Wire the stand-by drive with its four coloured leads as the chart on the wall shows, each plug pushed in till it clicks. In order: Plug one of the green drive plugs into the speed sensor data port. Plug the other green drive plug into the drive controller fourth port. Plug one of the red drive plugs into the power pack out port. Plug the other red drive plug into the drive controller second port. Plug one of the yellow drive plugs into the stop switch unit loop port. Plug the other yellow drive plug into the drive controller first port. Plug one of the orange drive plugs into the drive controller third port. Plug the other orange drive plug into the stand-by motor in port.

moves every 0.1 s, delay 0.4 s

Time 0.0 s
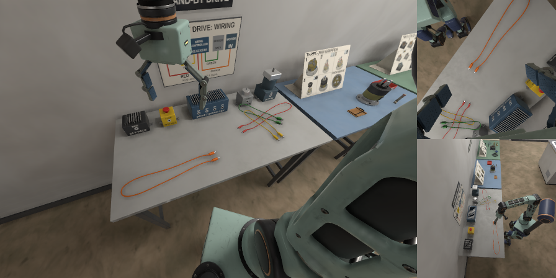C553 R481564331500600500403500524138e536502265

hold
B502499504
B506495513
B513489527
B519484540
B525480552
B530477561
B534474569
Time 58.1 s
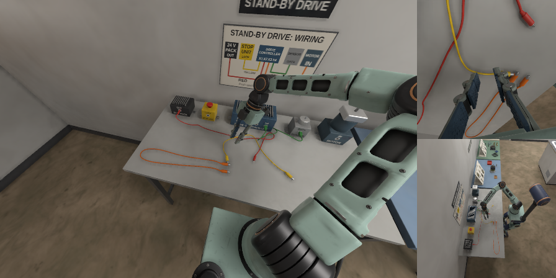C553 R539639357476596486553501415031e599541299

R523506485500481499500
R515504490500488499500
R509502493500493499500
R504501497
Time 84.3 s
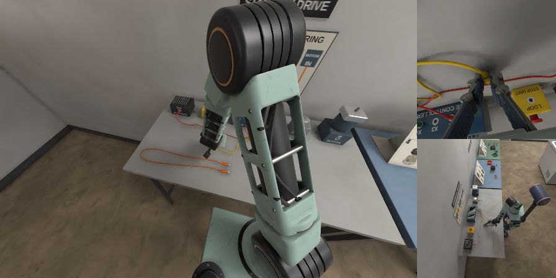C553 R517656371516577562403500524014e516520299

hold
hold
hold
hold
hold
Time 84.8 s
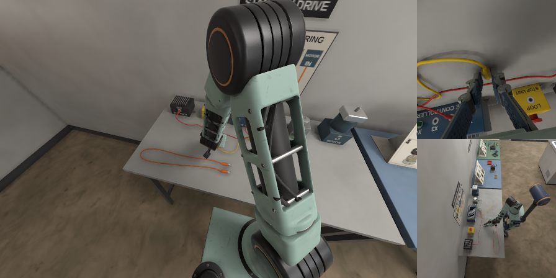C553 R517656372516577562403500524024e515520299

hold
hold
R500502500496500501500
R499503499493500502500
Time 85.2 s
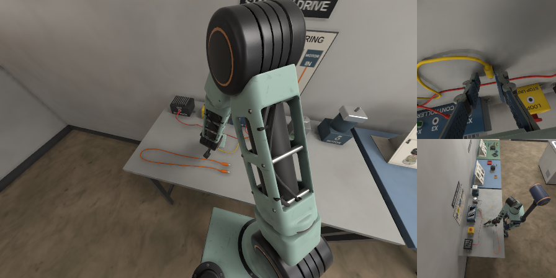C553 R517656371516577562403500524031e515520299

R499503498491500502500
R499503496490500502500
R499504494490501502500e487500492
R496503497492500502500e490501495
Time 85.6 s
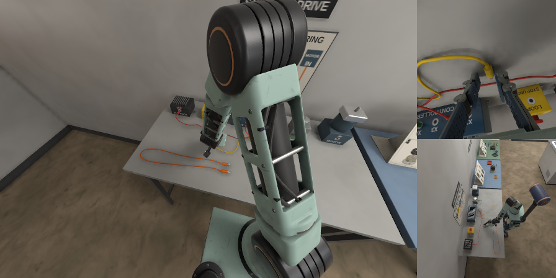C552 R517656372515579559403500525031e516520299

R494502500493499502500e505500503
R493502500492499503500e520498509
R495502499492499503500
R496501499493499503500
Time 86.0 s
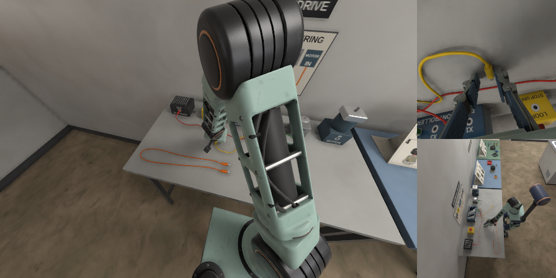C552 R517656371514587548403501526031e513519296

R496501499494500502500
R497500500496500502500
R498500500
hold
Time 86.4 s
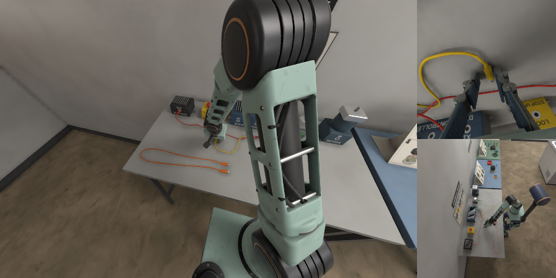C553 R515656371511592538403501525031e520518299

hold
R498501499500498500500
R497501497500495500500
R496502496500495501500
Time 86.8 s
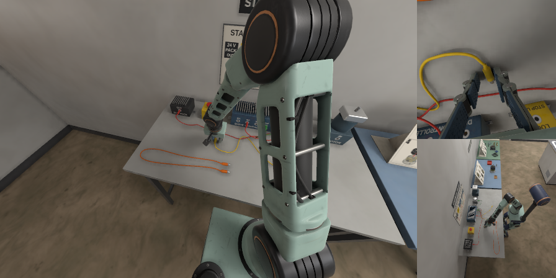C553 R514656370509594533403500525031e527518302

R497502497500496501500
hold
R499502498499499500500
hold
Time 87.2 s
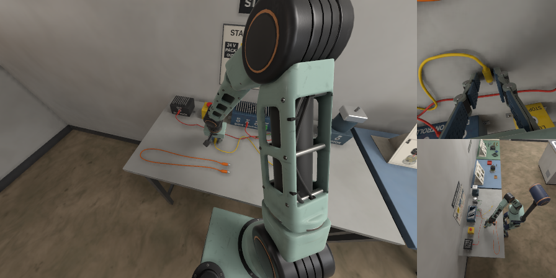C553 R514656370507594534402500521031e528518301

R499502499
R499502499500500500469
R499501499
R499500500
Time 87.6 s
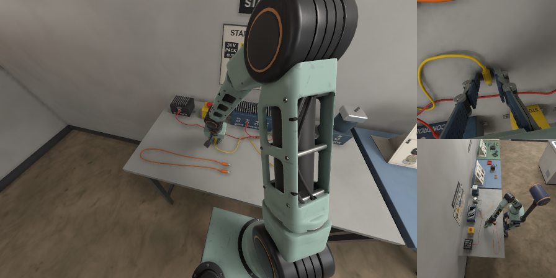C553 R513656369506594534402500518031e528518301

hold
hold
hold
hold
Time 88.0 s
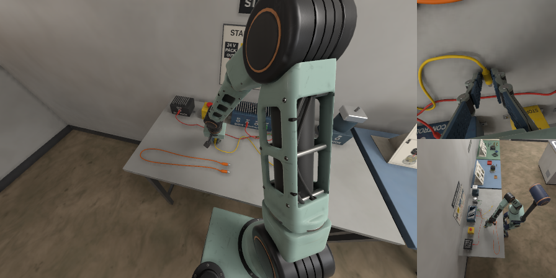C553 R513656369507594534402501518016e528518301

hold
hold
R500487500
R500473502
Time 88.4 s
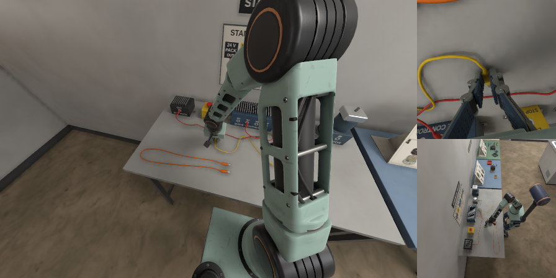C553 R513656369506594534402500518014e528518301

R499464511500501500500
R498465524500503500500
R497477538500504500500
R497489545500504500500
R497498541500503500500
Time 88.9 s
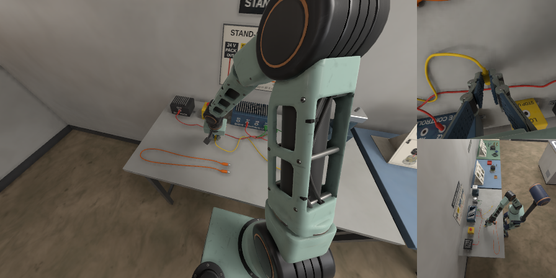C552 R513648370507594534402500518014e531515298

R498500529501502500500
R499499514
R500499504
hold
